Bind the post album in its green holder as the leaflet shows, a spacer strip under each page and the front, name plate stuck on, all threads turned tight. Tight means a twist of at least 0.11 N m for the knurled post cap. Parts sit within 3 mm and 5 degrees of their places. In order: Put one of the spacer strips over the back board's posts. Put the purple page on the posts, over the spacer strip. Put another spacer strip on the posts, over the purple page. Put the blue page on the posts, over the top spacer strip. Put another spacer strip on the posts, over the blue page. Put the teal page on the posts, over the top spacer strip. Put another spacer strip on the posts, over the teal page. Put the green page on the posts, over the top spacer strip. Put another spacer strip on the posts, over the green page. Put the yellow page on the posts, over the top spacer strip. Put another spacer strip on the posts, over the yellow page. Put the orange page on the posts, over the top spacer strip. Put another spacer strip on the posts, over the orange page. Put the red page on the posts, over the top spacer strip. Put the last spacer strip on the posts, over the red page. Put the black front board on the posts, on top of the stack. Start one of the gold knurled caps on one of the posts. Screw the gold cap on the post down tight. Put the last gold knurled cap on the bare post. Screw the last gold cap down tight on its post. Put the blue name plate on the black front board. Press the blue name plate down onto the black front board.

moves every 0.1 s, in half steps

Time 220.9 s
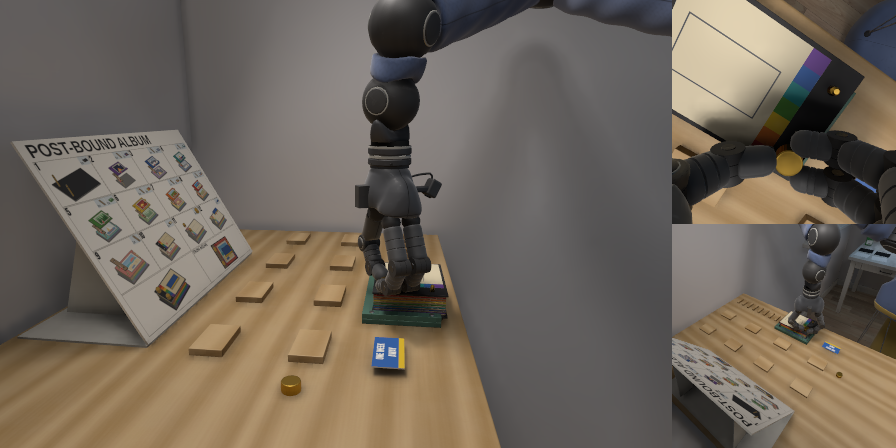C514 R520560406499600500538500407009t500483658i515514660m485515660e597436473

R501496498500598500500e505512504
R502498496500596500500
R502498496500598500500t500505498i500496498e503510503
R502498496500598500500
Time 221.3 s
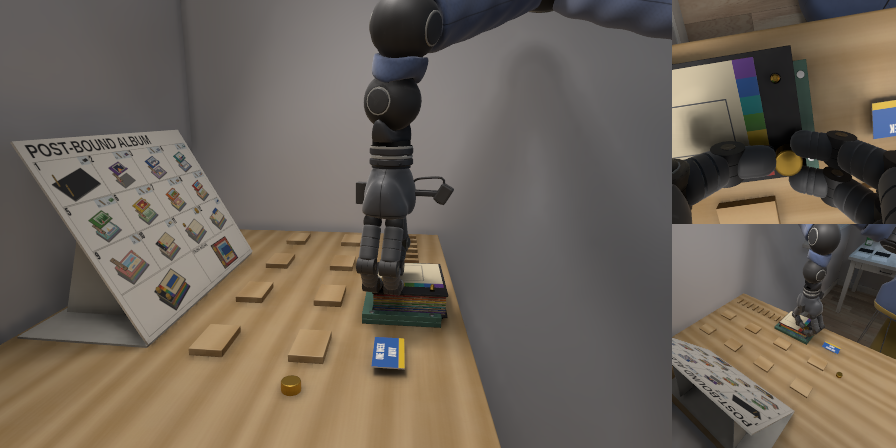C514 R521560406499600500458500409009t500483658i515514660m485515660e597437473

R500496496500598500500
R501498498500596500500e505512504
R501498498500596500500
R500496496500598500500e503508503
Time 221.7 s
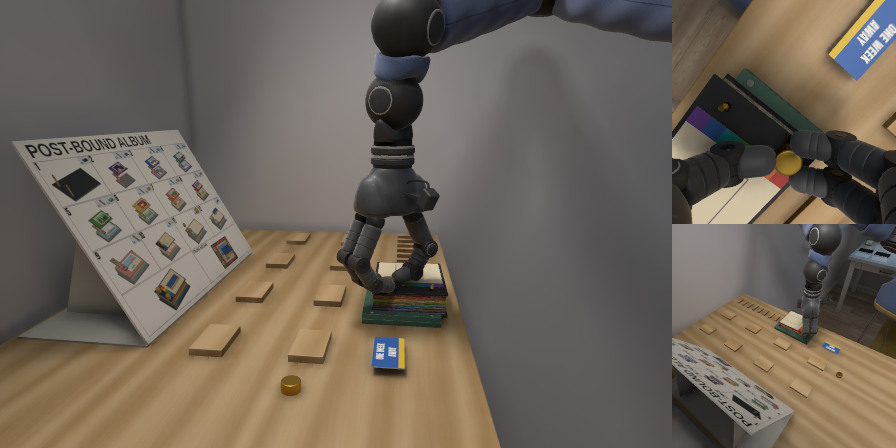C514 R521560405499600500409499459009t500483658i515514660m485515660e597439474

R500498496500598500500
R497498497500596500500e504510506
R499496497500596500500
R499496497500580500500
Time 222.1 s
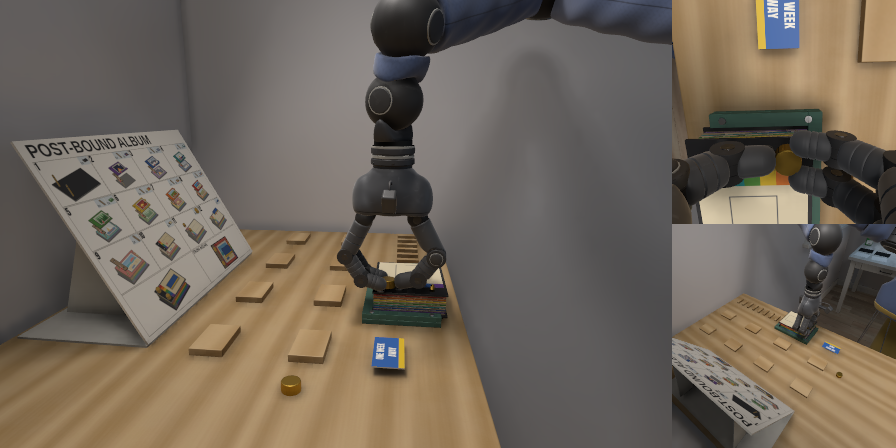C514 R521560405499600500404499528009t500483658i515514660m485515660e597441475

R499498497500542500500
R499498497500512500500
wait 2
Rt500503498i500498499m500497498
Rt500501500i500499500m500499500
Rt500499500i500501500m500501500
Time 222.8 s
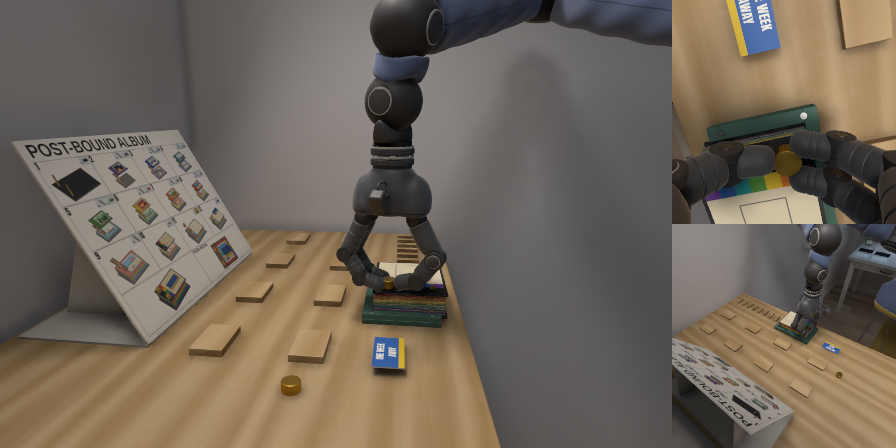C514 R521560405499600500408500539010t500482659i515514660m485515660e597442475

Rt500497500i500503500m500503500
Rt500496500i500505500m500504500
Rm500504500
R501496498
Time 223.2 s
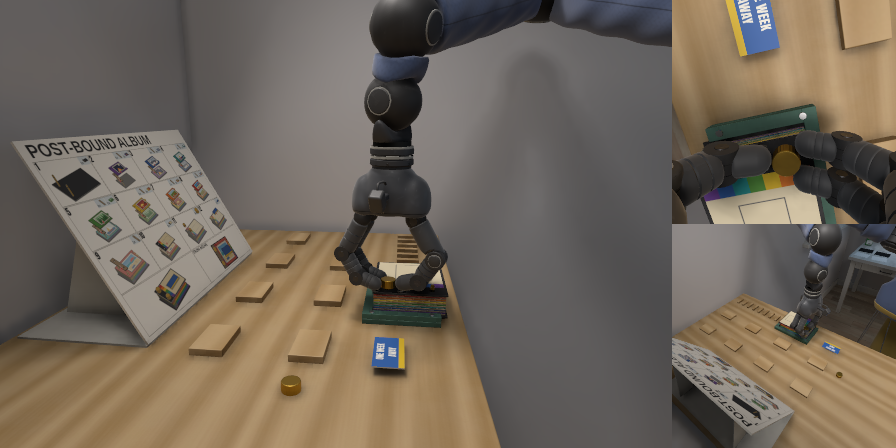C514 R521560405499600500408500539018t500478659i515518660m485519660e597442475

R501496498i500502500
R501496498500492500500e504496500
R501498498500476500500
R501498498500454500500i500501500
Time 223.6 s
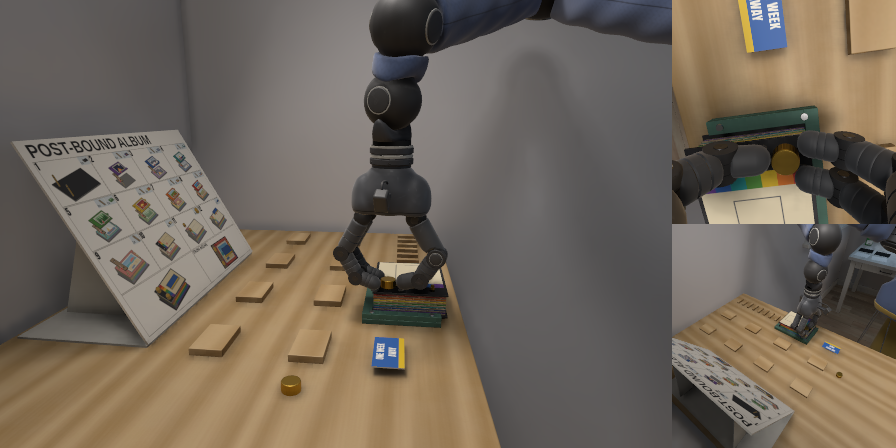C514 R521560405499600500404500527020t500478659i515519660m485520660e597441475

R503498499500428500500e506500501
R502498501500410500500
R500496500500404500500t500501500e504496500
R498496499500404500500
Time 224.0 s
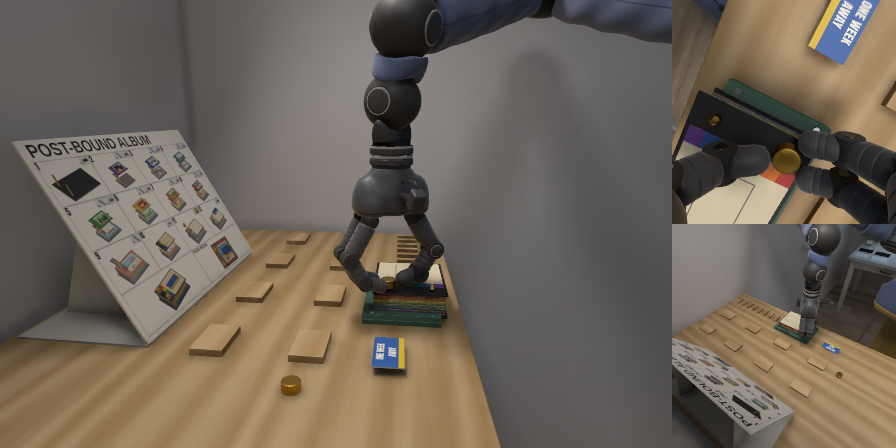C514 R521560406500600500407500463020t500478659i515520660m485520660e597440474

R499496497502404501500e501492498
R501498498500404500500
R501498498500404500500e504494500
R500498500500404500500
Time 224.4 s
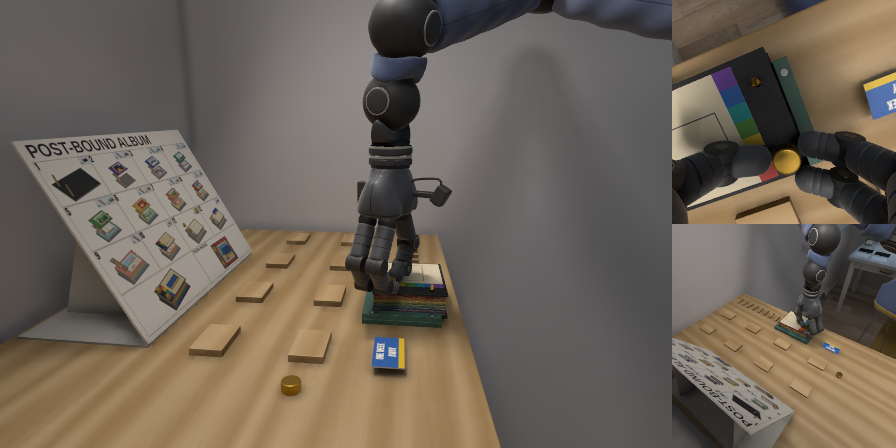C514 R521560406500600500455500411019t500478659i515520660m485520660e597438474

R498496499500404500500
R497496497500404500500e504496502
R497498497499404502500
R499498497499404502500e502494496
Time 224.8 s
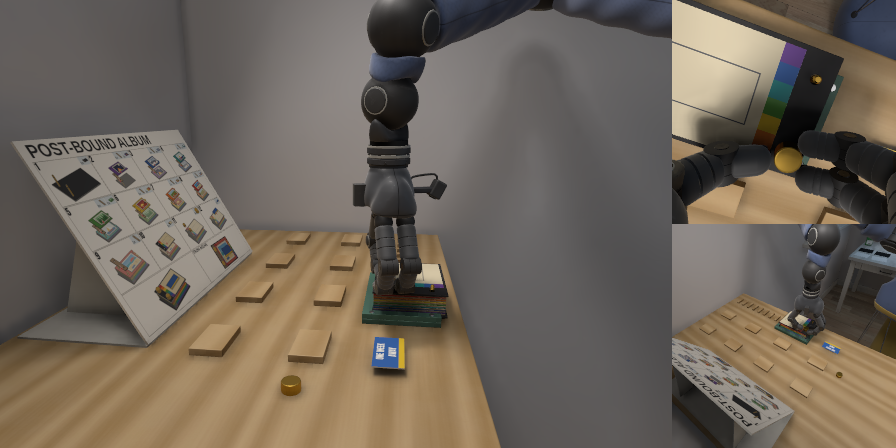C514 R520560406500600499525499403019t500478659i515520660m485520660e597437473

R499498497502404501500
R500496496502404501500
R501498494500402500500e501496498
R500498496500404500500
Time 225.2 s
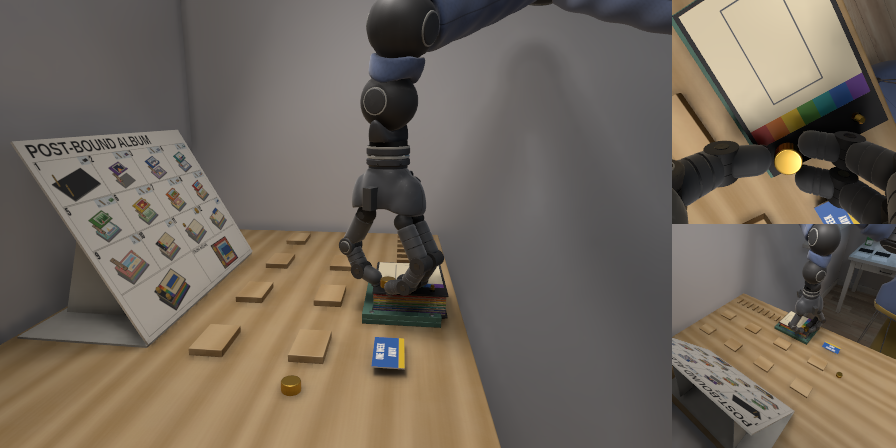C514 R520560406500600500577500436019t500478659i515520660m485520660e596435472

R500496496500404500500e501492498
R500496496500404500500
R500496496499404502500e503494497
R500498496499402502500
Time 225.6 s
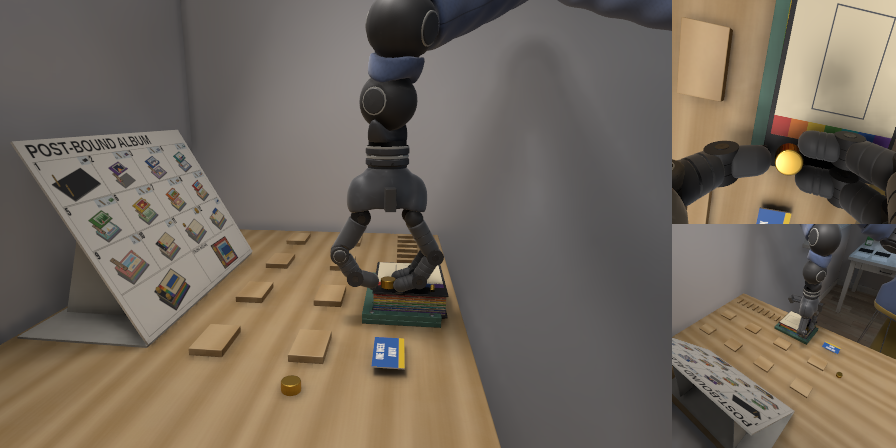C514 R519560405500600500600500502019t500478659i515520660m485520660e595432471

R502496496500402500500
R502498495500404500500e501494498
R502498495500404500500
R502498495501404503500e504496500
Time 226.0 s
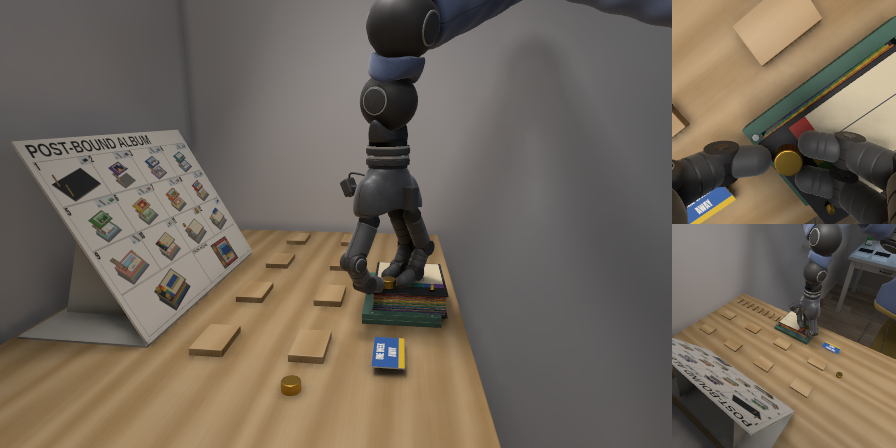C514 R520560405500600500567500574019t500478659i515520660m485520660e595431470

R502496496499404502500
R502496496500404500500e502490496
R503498497500406500500
R502498496500436500500
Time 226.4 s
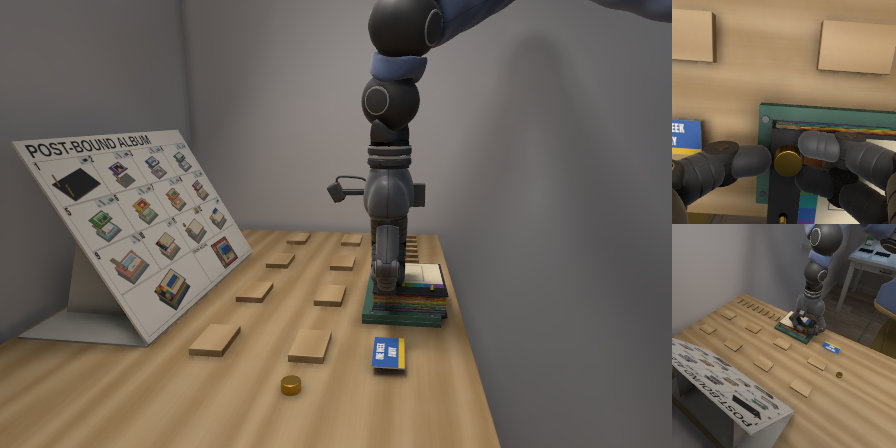C514 R520560404500600500505500600019t500478659i515520660m485520660e595428469

R501498498500474500500
hold
hold
R502496496500500500500t500502500i500498500m500497500
Rt500505500i500495500m500495500
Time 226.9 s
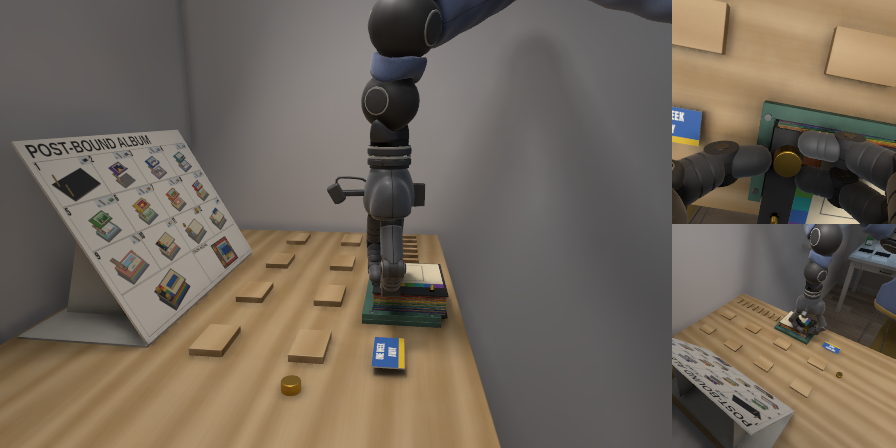C514 R520560404500600500500500600018t500479659i515520660m485520660e595428469

Rm500495500
R503498499t500504500i500495500m500499499
Rt500498500i500495500m500500499
Rt500500499i500499500m500498499
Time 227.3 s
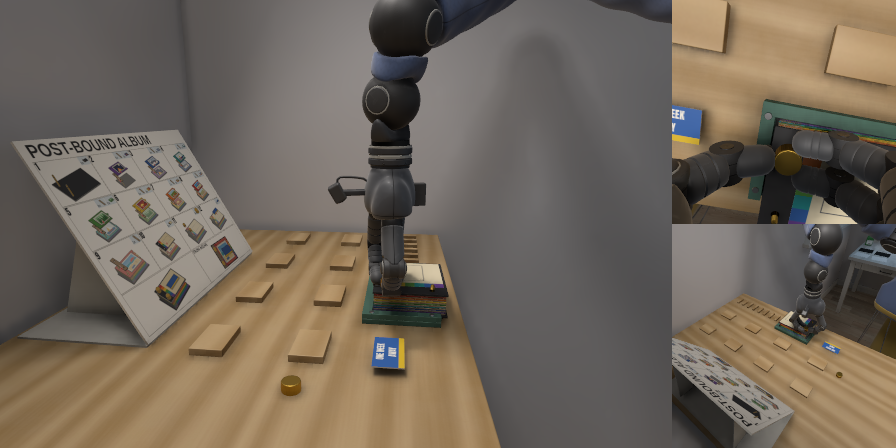C514 R520560405500600500499500600013t500481659i515515661m485517660e595428469

Rt500503498i500499499m500496499
Rt500505497i500499498m500495498
Ri500498498m500496499
R500498496502514501500t500504498i500497499
R500498496500532500500
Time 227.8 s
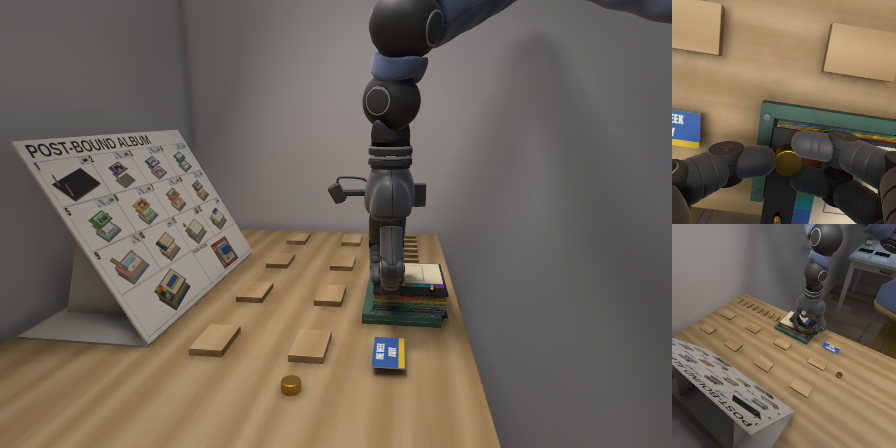C514 R520560404500600500507500600011t500482658i515515660m485516660e595429469

R499498497500556500500e506508507
R500498500500580500500m500496498
R498498499500594500500e504512506
R498498499500598500500t500505498i500497498m500496498
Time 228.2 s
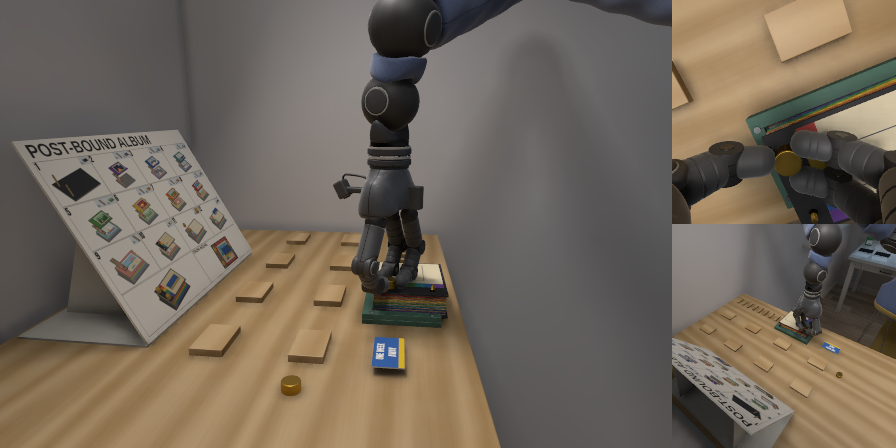C514 R520560405500600499562501579010t500482658i515514660m485516660e595430470

R499498497500598500500m500495498e504512506
R501498498500596500500
R501498498501596498500e502512505
R500498500501596498500
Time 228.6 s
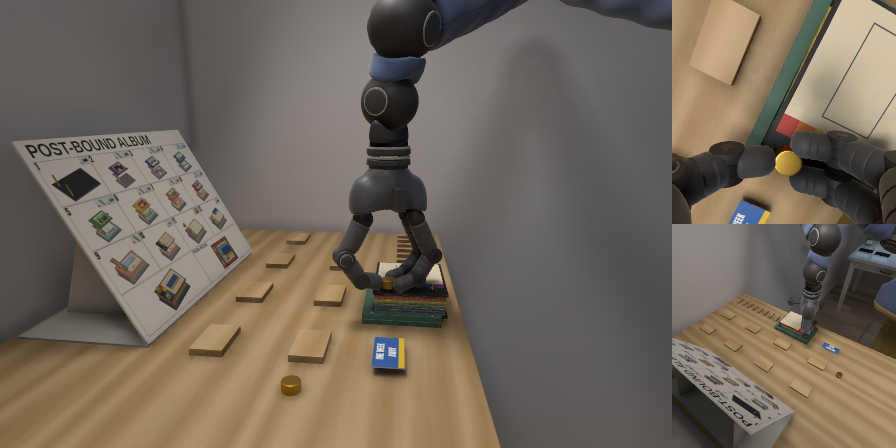C514 R520560405500600499596501527010t500483658i515514659m485515660e596432471

R500498500500596500500e506514507
R501498498502596501500
R503498499502598501500e504510506
R503498499500596500500
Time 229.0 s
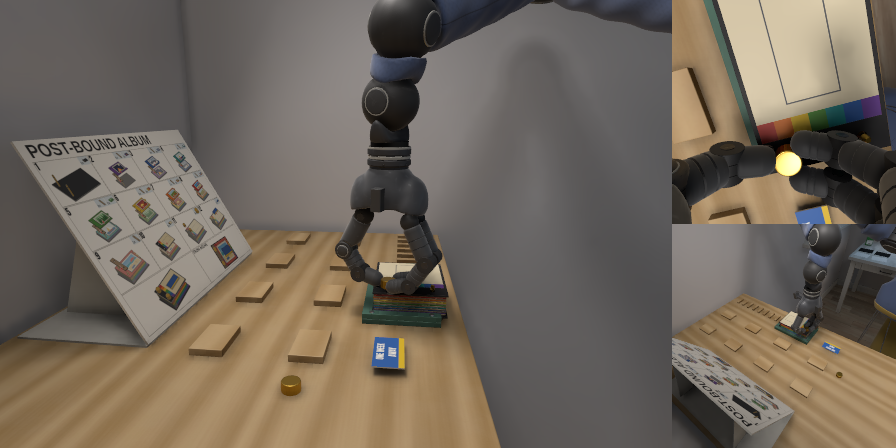C514 R520560405499600500586501449010t500483658i515514659m485515660e596434472

R503498499500596500500e507514508
R503498499501598498500
R503498499501596498500e504510506
R501498498500596500500
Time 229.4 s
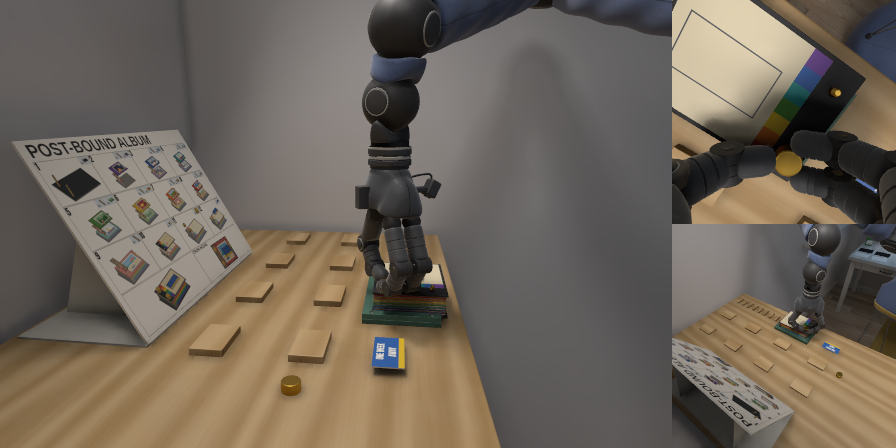C514 R520560406500600500531500405009t500483658i515514659m485515660e596436473

R501496498500596500500e507512508
R503498497500596500500
R502498496500596500500e505510504
R502498496500596500500
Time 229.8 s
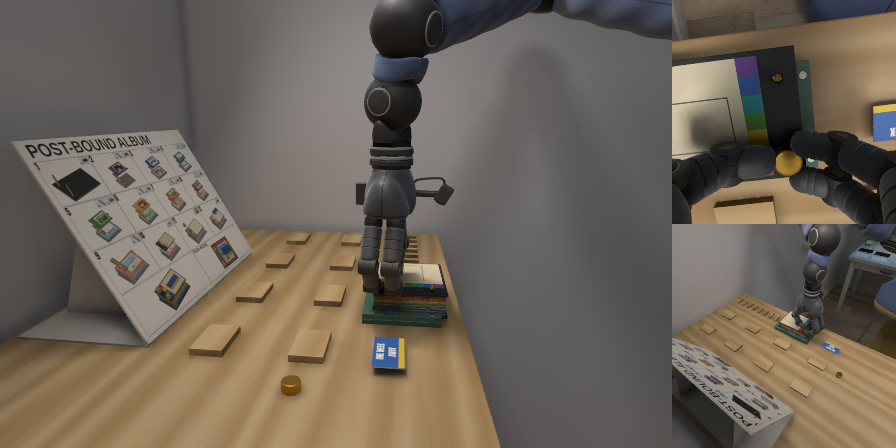C514 R521560406499600500462500408009t500483658i515514659m485515660e597438474

R502496496500596500500e505510504
R502498496500598500500
R502498496500598500500e503510503
R502498496500596500500
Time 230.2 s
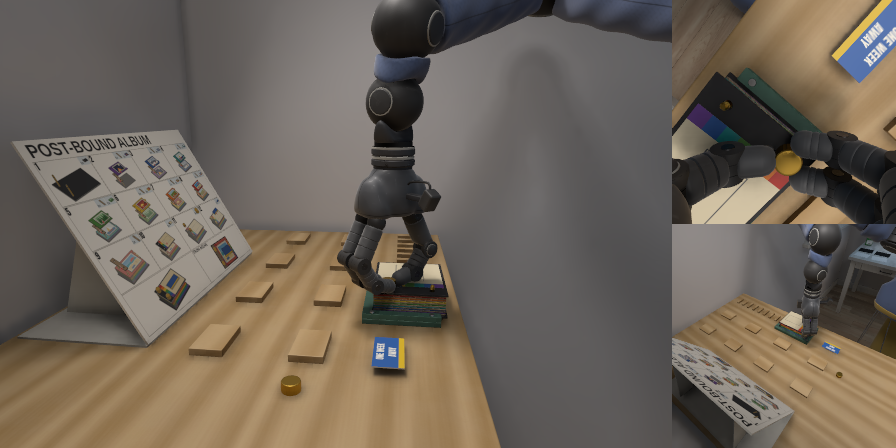C514 R521560405499600500410499456009t500483658i515514659m485515660e597439474

R500496496500596500500e503510503
R500498496500596500500
R500498496500596500500e504510506
R499496497498586499500
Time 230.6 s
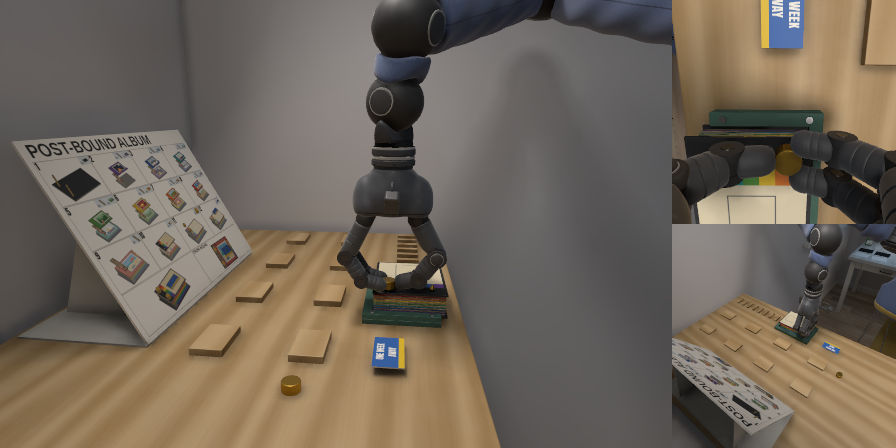C514 R521560405499600500403499525009t500483658i515514659m485515660e597441475

R499496497500550500500
R501498498
hold
hold
Rt500503498i500498499m500497499
